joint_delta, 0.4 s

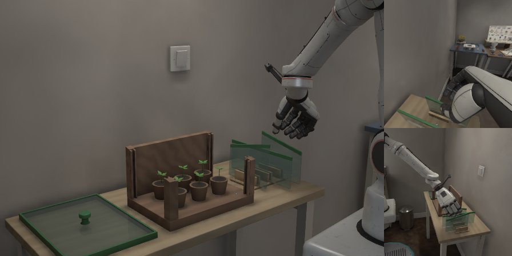R joints 25 10 120 -83 29 139, 606 -329 187, 55 -4 -83, -8 -100 0, 21, tips 21 46 176, 30 88 178, 6 88 177, -18 88 172, -39 91 155. Torso joints 481. Base. Camera -300 971 575, 70 -67 -24, -69 -72 0

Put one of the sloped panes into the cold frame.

R494553502380501640495t500503500i500497500m500497500r500497500l500495500 B500500500
